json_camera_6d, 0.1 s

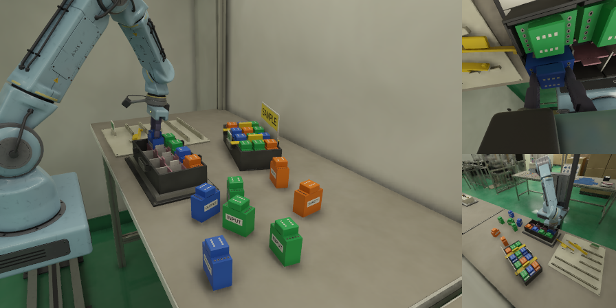R -262 -80 1093, -16 94 31, 48 35 -81, 35. Base. Camera 441, 1 -93 -38
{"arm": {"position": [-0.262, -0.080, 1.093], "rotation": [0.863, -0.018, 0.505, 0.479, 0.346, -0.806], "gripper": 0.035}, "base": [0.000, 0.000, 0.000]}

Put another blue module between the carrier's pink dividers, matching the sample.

{"arm": {"position": [-0.262, -0.066, 1.099], "rotation": [0.863, -0.019, 0.504, 0.479, 0.345, -0.807], "gripper": 0.027}, "base": [0.000, 0.000, 0.000]}
